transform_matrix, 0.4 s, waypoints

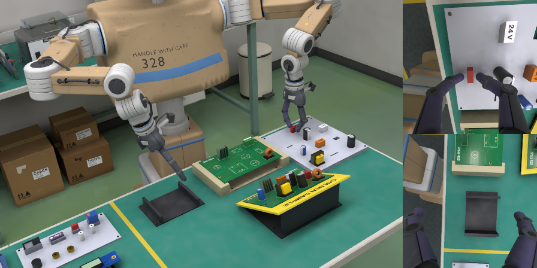R 393 -138 113, -8 33 -94, 98 19 -2, 126, tips 0 -91 135, 0 90 136. L 272 351 35, 0 0 -100, 98 19 0, 22, tips 0 20 146, 0 -19 147. Base. Camera 1539 -429 898, -81 28 -51, 38 92 -8
right matrix: -0.170 0.982 -0.077 0.393 0.927 0.186 0.326 -0.138 0.335 -0.016 -0.942 0.113; gripper: 0.126; thumb: 0.000 -0.091 0.135; index: 0.000 0.090 0.136
left matrix: -0.187 0.982 -0.002 0.272 0.982 0.187 -0.002 0.351 -0.002 -0.002 -1.000 0.035; gripper: 0.022; thumb: 0.000 0.020 0.146; index: 0.000 -0.019 0.147
base: 0.000 0.000 0.000

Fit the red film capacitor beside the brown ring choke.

right matrix: -0.170 0.982 -0.077 0.393 0.927 0.186 0.326 -0.137 0.334 -0.016 -0.942 0.113; index: 0.000 0.091 0.135
left matrix: -0.187 0.982 0.001 0.272 0.982 0.187 -0.004 0.351 -0.004 0.000 -1.000 0.031; gripper: 0.009; thumb: 0.000 0.013 0.146; index: 0.000 -0.011 0.147
